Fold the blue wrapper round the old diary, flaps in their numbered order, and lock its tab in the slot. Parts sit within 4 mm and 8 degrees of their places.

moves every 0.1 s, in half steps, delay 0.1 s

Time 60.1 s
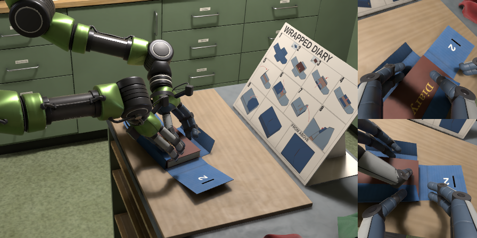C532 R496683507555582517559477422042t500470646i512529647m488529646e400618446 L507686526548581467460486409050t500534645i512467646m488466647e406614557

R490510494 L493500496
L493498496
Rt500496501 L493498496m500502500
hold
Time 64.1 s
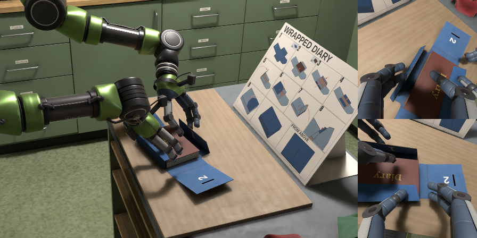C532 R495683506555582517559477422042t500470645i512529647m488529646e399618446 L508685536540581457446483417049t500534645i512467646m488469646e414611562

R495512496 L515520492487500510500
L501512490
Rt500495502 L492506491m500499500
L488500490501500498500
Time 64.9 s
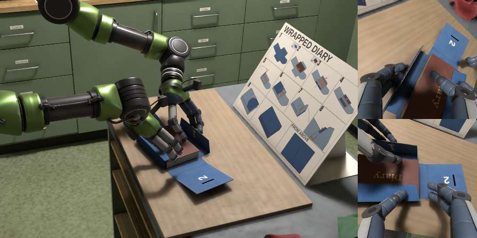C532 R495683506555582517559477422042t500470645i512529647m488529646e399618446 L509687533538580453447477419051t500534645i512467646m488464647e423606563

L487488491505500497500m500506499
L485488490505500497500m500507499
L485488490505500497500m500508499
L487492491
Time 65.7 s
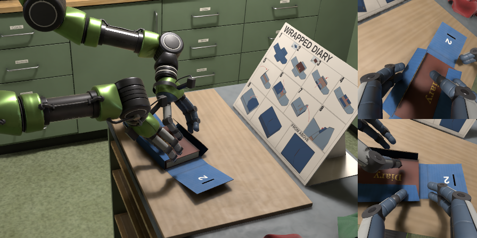C532 R495683506555582517559477422041t500470645i512529647m488529646e399618446 L507684532541581457446483418051t500534645i512467646m488464647e414611561

Lm500511498
Lm500511498
hold
Rt500494502 Lm500511498
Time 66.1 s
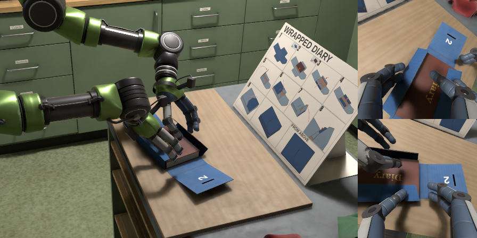C532 R495683507555582517559477422041t500470645i512529647m488529646e399618446 L507684532541581457446484418051t500534645i512467646m488465646e413611561

hold
Lm500511499
Lm500512499
hold
L492500493
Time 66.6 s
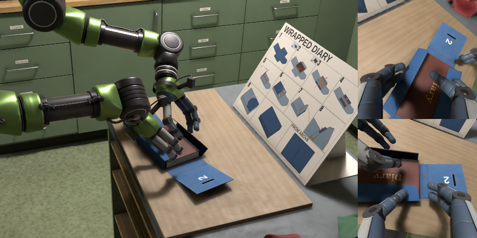C532 R495683506555582517559477422041t500470646i512529647m488529646e399618446 L507684532541581457446484417050t500534645i512467646m488466647e413611561

L488500490
L485498487
Rt500493501 L482500487
L482502487
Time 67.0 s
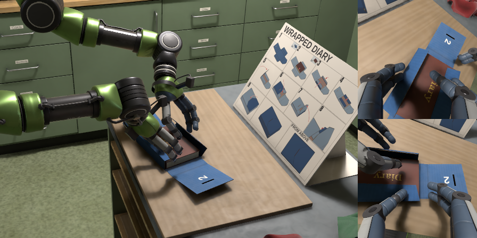C532 R495683507555582517559477423041t500471646i512529647m488529646e399618446 L506683531541581458446484417050t500534645i512467646m488466647e412611560

L481504486497500503500m500513498
L481506486
L479508485
L481510486
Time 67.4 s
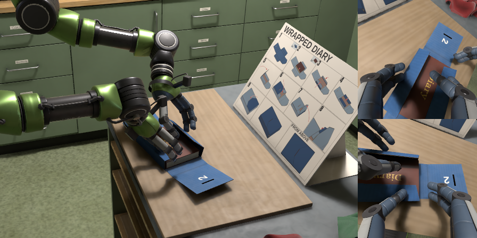C532 R495683506555582517559477422041t500470646i512529647m488529646e399618446 L504682530541581458446485417049t500534645i512467646m488469646e409612560

L485510487
L489508488m500504501
Rt500492501 L489510491m500503501
L489510491m500503501
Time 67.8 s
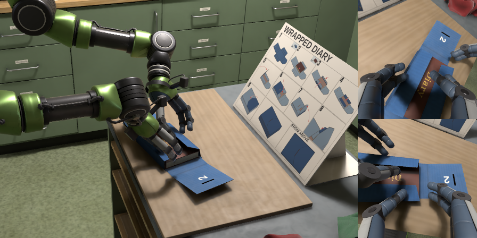C532 R495683506555582517559477423041t500471645i512529647m488529646e399618446 L502682529541581458446484417047t500534645i512467646m488472645e407613559

Lm500502501
Lm500502501
Lm500501501
hold
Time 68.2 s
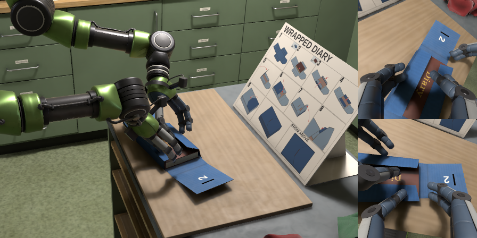C532 R495683506555582517559477423042t500470645i512529647m488529646e399618446 L501682529541581458446484417048t500534645i512467646m488470646e407614559

Lm500501501
Rt500492502 L494510498497502503500m500500501
L487510502499506502500
L479510506502512501500m500499501
L471510512504516498500m500499501
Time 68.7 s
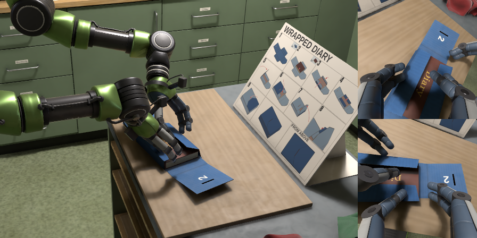C532 R495683506555582517559477423042t500470645i512529647m488529646e399618446 L501682529541581457444485418048t500534645i512467646m488470646e407614559

Rt500493502 L466512518507518498500m500499501
Rt500494502 L462514523508520497500m500499501
L462514525510520495500m500498501
Rt500497501 L462516525510520495500
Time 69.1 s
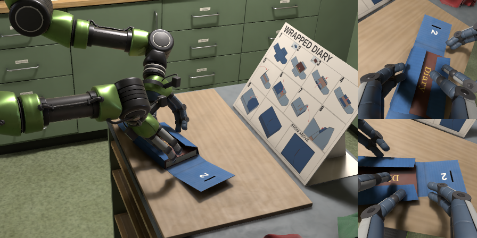C532 R495683506554582518559478423045t500467646i512529647m488529646e399618446 L497682531539581456435491425049t500534645i512467646m488469647e405614559

L463516524511518494500m500497501
Rt500497501 L465518522510518495500
Rt500498501 L466518524511516496500
L469518524510514498500
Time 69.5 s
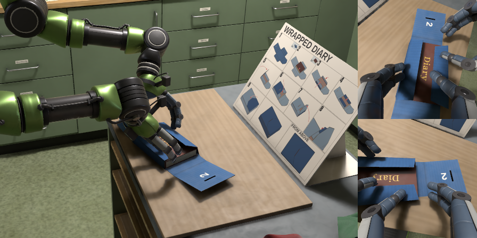C532 R495683506554582518559478423044t500468646i512529647m488529646e399618446 L493683534539581456426500433050t500534645i512467646m488467647e402615560

L472518521508510497500
Rt500499501 L477518517506506500500
L481516513504504501500m500501500
Rt500499500
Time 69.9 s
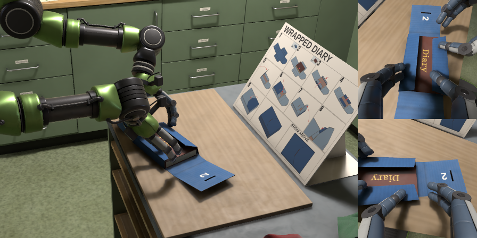C532 R495683506554582518559478423044t500468646i512529647m488529646e399618446 L490684537540581457421507438051t500534645i512467646m488465647e399616559

Lm500502500
Rt500500501 Lm500503500
Rt500500501 Lm500504500
Rt500501501
Lm500505500
L495510503
L496504502499494504500
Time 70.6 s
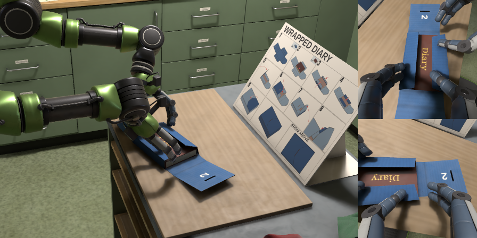C532 R495683506554582518559478423043t500469646i512529647m488529646e399618446 L489684537540581458421508440051t500534645i512467646m488465647e398616559

Rt500501500 L493504502500490503500m500506499
L486504501502484501500
Rt500501500 L482506500503482500500m500507499
L480508499503484500500
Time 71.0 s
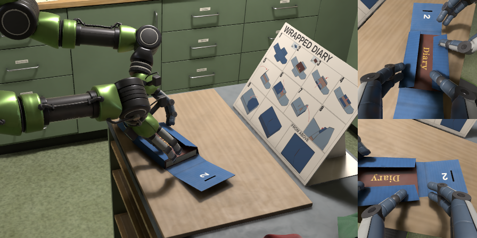C532 R495683507554582518559478423042t500470645i512529647m488529646e399618446 L489684538543581460424508435051t500534645i512467646m488464647e396616559

Rt500500501 L483508498m500508499
Lm500509499
L492506501
Rt500499501 L493506502m500510499
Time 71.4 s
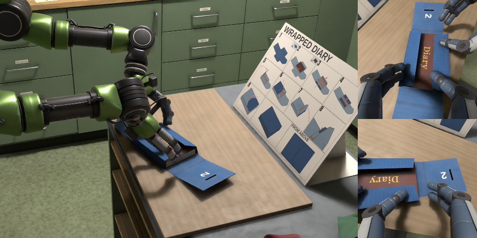C532 R495683506554582517559477423041t500471645i512529647m488529646e399618446 L487684537546581464428510432051t500534645i512467646m488464647e391617558

hold
Lm500511499
L494504500
Rt500498501 L497498500499496504500
L500494500m500511498
L498492499499494502500m500511498
L500490497
